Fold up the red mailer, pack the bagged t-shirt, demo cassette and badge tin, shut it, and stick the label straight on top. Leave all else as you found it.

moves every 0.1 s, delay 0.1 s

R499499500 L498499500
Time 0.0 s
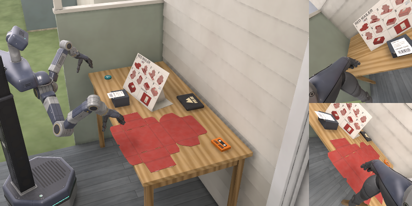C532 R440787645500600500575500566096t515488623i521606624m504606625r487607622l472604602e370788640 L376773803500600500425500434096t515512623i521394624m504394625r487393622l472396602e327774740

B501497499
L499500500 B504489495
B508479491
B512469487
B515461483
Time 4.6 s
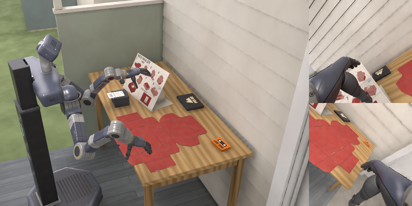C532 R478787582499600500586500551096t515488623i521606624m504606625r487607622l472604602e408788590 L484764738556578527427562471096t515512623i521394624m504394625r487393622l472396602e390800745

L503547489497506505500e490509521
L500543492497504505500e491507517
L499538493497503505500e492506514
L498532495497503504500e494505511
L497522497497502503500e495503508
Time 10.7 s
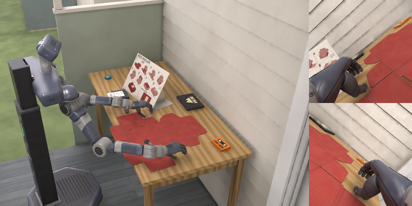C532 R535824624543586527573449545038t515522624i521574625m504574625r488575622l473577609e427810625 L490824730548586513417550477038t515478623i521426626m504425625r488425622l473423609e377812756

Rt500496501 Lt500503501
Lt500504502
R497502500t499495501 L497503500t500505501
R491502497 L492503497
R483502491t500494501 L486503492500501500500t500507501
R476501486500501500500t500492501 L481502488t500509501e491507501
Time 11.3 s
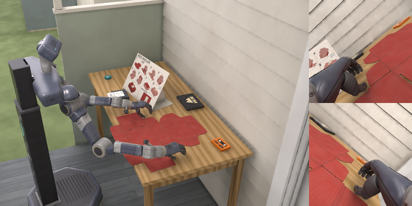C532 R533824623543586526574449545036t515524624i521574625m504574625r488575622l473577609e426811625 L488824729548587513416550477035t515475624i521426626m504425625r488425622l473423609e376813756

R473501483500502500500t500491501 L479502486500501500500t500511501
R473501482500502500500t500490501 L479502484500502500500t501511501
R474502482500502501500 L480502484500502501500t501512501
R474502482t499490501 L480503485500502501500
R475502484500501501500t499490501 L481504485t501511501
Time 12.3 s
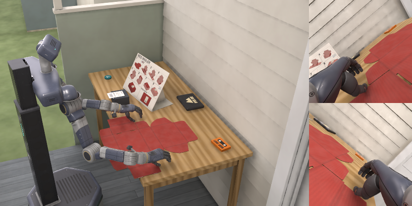C532 R512824608545586524575449541039t515521624i521574625m504574625r488575622l473577609e412819623 L473824716549586511416550481039t515479624i521426626m504425625r488425622l473423609e368819754

R507475503 L507476503
R504458502t500502500 L504459503t500499500
R500462502t500507500 L500462501500501499500t500493499
R498481501t501508500 L498481500t499491499e509492503
L499496500500500500500
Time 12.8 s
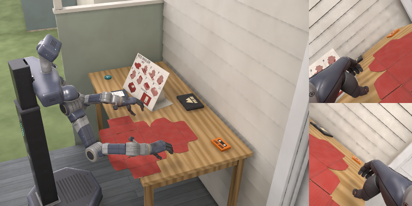C532 R515809609544587524576450541044t515515625i521574625m504574625r488575622l473577609e417815620 L475809717549587511415550482045t515485625i521426626m504425625r488425622l473423609e375815754

hold
Lt500499500
hold
B499499500
B493493499
R499499500 B483483498
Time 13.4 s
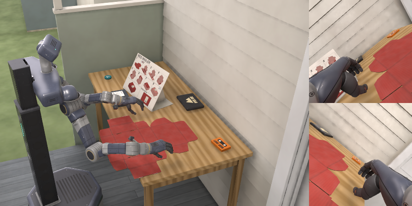C532 R515809609544586524576450541041t515519625i521574625m504574625r488575622l473577609e417814619 L475809717549587511415550481041t515481624i521426626m504425625r488425622l473423609e376814755

B473473498
B467467497
B467467496
B473472497
B483482499
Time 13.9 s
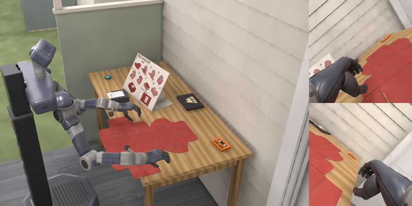C532 R509809587545586524576449540041t515519625i521574625m504574625r488575622l473577609e411814599 L470809695549587511415550483041t515481624i521426626m504425625r488425622l473423609e372814735

B493494500
hold
hold
hold
hold
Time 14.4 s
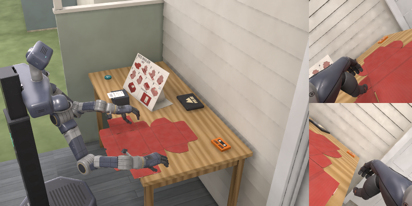C532 R507809582544587523576450541041t515519625i521574625m504574625r488575622l473577609e410814593 L469809691549587510415550482041t515481624i521426626m504425625r488425622l473423609e370814729

hold
hold
hold
hold
hold
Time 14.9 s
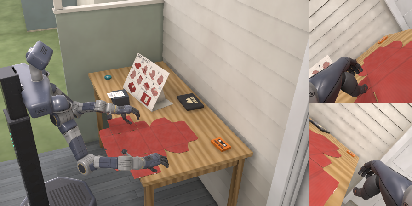C532 R507809581544586524577450540041t515519625i521574625m504574625r488575622l473577609e410814593 L469809690549587510415550482041t515481624i521426626m504425625r488425622l473423609e370814729

R499500500 L499500500
R499505500e501506500 L499506500e501506500
R499514500e501515500 L499514500e501515500
R499520501e500521500 L499520501e500521500
R499520501e500521500 L499521501e500521500
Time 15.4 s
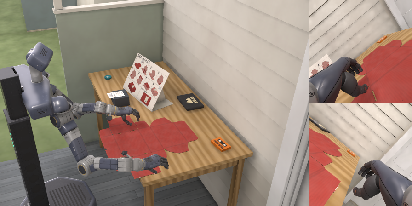C532 R507812581544586524577450540041t515519625i521574625m504574625r488575622l473577609e410818593 L469813690549587510415550482041t515481624i521426626m504425625r488425622l473423609e370817729

R498517500e501519499 L498517500e501519500
R498509500e501512499 L498510500e501512500
hold
hold
hold
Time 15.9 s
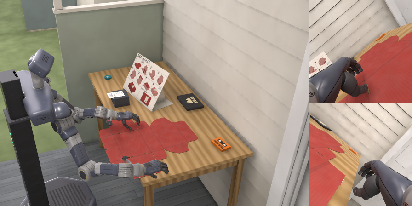C532 R507820581544586524577450540041t515519625i521574625m504574625r488575622l473577609e410826593 L469820690549587510415550482041t515481624i521426626m504425625r488425622l473423609e370825729

R499500500
hold
R501497510500494497500 L497499492499499504500t500508500i500491500m500492500r500492500l500492500
R505493528501484493500 L494499478497497510500t500517500i500483500m500483500r500484500l500485499
R508491540502478491500 L493499468496496514500t500523500i500478500m500477500r500479501l500480496
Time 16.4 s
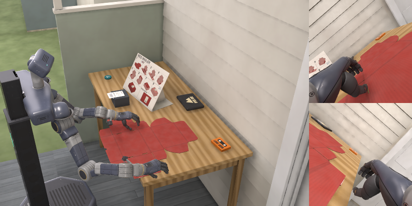C532 R507820583545586525574448543041t515519625i521574625m504574625r488575622l473577609e410825593 L469820688547588510414548482044t515483624i521424626m504424625r488423622l472421610e371824728

R509490544503476490500 L492500465496495515500i500484500r500484500
R509489544503475489500 L491499465495495516500r500491499l500493497
R509489543502475489500 L491499466495495516500
R509489543502476489500 L492499466495495516500
R509489544503476489500 L492500466495496516500
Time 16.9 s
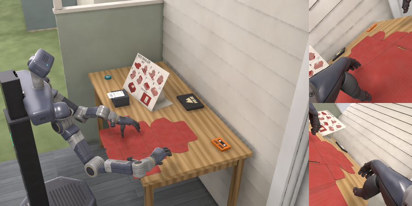C532 R513814607543575549537435567041t515519625i521574625m504574625r488575622l473577609e421819595 L464821669519598505406519470090t515506624i521401626m504401625r488401622l472401605e383812712

R506492534502481492500 L493500473496497511500
R502495516501491496500 L495499488499498505500
hold
hold
hold
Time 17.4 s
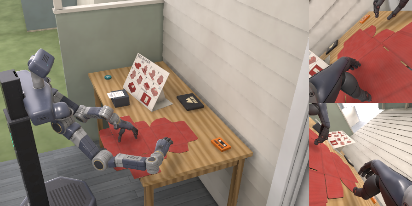C532 R516811621537569562510430571041t515519625i521574625m504574625r488575622l473577609e430811597 L460821658501600501406501465090t515506624i521401626m504401625r488400621l472400605e386804701

R499500500
hold
R499501500 L500500500
hold
L499500500
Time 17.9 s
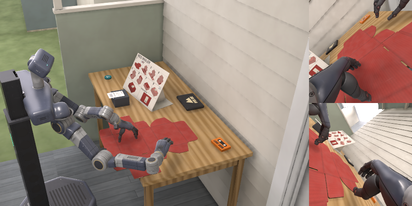C532 R516811621537569562511430571041t515519625i521574625m504574625r488575622l473577609e429811597 L461821658501600501406502465090t515506624i521401626m504401625r488400621l472400605e386804701

hold
hold
L499505500
L499511500
L498514500
L498512500500500499500
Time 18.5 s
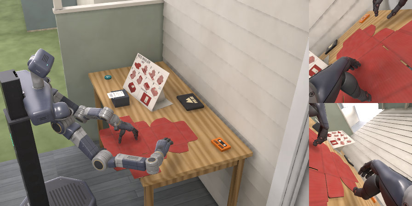C532 R516811621537569562511430571041t515519625i521574625m504574625r488575622l473577609e429811597 L461824658501600501406501465090t515506624i521401626m504401625r488400621l472400605e386805701

R499502500 L498506499501500496500
R499505500 L497503499502500494500
R499507500 L496503499503500492500
R499509500 L496503500504500492500t502499500
R500517501 L497503500503500495500
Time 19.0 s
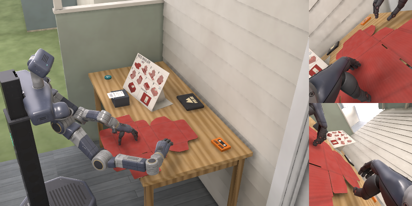C532 R516813621537569562511430571041t515519625i521574625m504574625r488575622l473577609e429811597 L461826658510599503407510465090t514506624i521401626m504401625r488400621l472400605e384809703

R499525504
R495518513 Lt502499501
R492506519 L499505500500500500500
R493497515498498499500 L500506501498500506500t503498501
R494492510497496498500 L501508502496500512500
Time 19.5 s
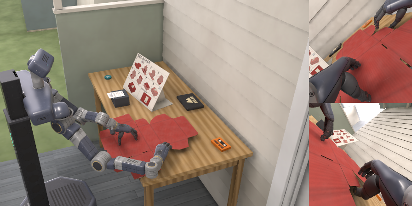C532 R515822626537569562511430571041t515519625i521574625m504574625r488575622l473577609e427816601 L460826658513599505407514465090t514506624i521401626m504401625r488400621l472400605e383810703

R492482513495495496500 L501507501497500509500
R489475519493494495500t501502499e500500500
R484476525492490492500e501499501
R482483528493486489500 Lt503498501
R480492529494483489500t501503500
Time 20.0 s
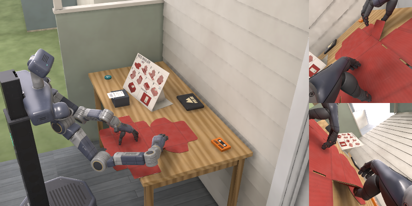C532 R510813635537572559496439579041t514518624i521574625m504574625r488575622l473577609e427816601 L461827658502600501406502465090t515506624i521401626m504401625r488400621l472400605e385806701

R479499529494482491500
R480507529493485495500 Lt502499500
R482514528492490499500t502502500 Lt501493502i500503501m500502501
R484521523493496500500 Lt501486502i500506501m500504500
R486524518495499500500 Lt501482502i500508501m500505500
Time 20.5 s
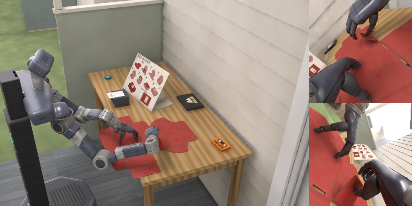C532 R500814649531575559467451580040t514519624i521574625m504574625r488575622l473577609e428817606 L461827658502600501406502465090t515506625i521401626m504401625r488400621l472400605e385806701

R492518510497500500500 Lt501481502i500507501m500506500
R497507504 L500505502500500500500t501484502m500502501
R497493506 L500505502t501490501i500500499m500499501
R497481510t503499501 Lt501495500i500498499m500498500
R498471507 Lt501499500i500496499m500497500
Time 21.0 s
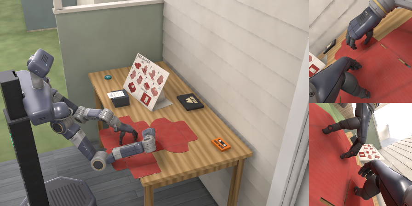C532 R495821655530579554465457583038t514521624i521574625m504574625r488575622l473577609e425822608 L460826658501600500406501466077t514499626i521409627m504406625r488400621l472400605e385806701

R499466501e511487495 Lt501500500i500496500m500496500
R501462495t500499500e513482492 Lt501501500i500496500
R502463491t499499500 Lt501501500
R501477493 Lt501502500m500497500
R500492498t499500500
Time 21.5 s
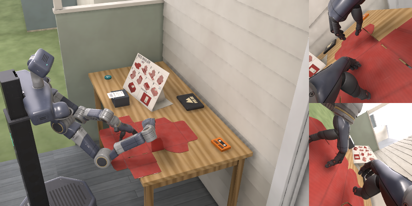C532 R496803656529579554465456583040t516519625i521574625m504574625r488575622l473577609e431814606 L461826658501600500406501465083t514501625i521403626m504404625r488400621l472400605e385806701

Li500499499
Lt500502499
Lm500498500
hold
hold
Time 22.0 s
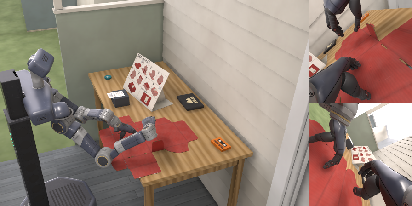C532 R496801655529579554465456583040t516519625i521574625m504574625r488575622l473577609e431813606 L461826658501600500406501465085t515502625i521402625m504403625r488400621l472400605e385806701

R500486480504505502500
R500474459508510504500
R495479448512514505500 Lt500502500
R488492447514517506500
R482506449515518507500
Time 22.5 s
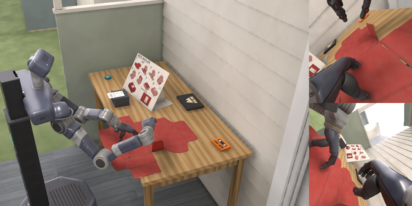C532 R496793641533574559479445581040t516519625i521575625m504574625r488575622l473577609e429814601 L461826658502600500406502465086t514503625i521402625m504402625r488400621l472400605e385806701

R477515452515517507500
R472522456514516507500
R469526461512515506500e459529505
R466529465511514506500
R464531468510512505500
